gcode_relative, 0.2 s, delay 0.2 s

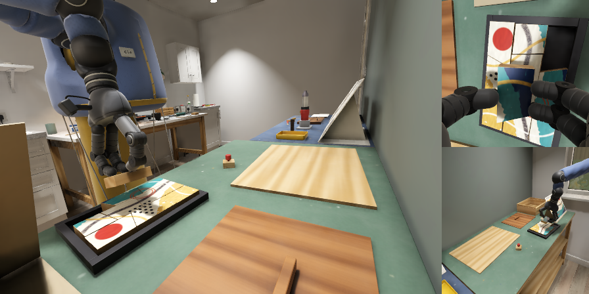R 569 -498 100, 28 -14 -95, -94 14 -30, 36, tips 0 -31 159, 15 28 160, -15 28 160. Camera 929 -769 242, -43 87 -25, 90 42 -7

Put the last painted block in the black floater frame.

G91 G1 X-19.2 Y-17.6 Z-15.6 A2.9 B4.7 C-0.9 S21.8
